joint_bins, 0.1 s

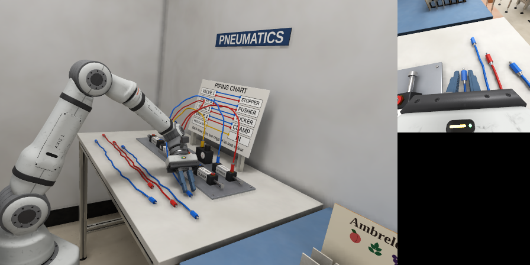R joints 25 21 107 -50 76 -52, 399 -344 845, -48 -59 -65, -77 64 -1, 20. Torso joints 253. Base. Camera -343 -658 1240, 90 37 -24, 40 -91 11

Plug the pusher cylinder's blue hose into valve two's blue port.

128 128 129 128 127 129 47 128 128 128 128
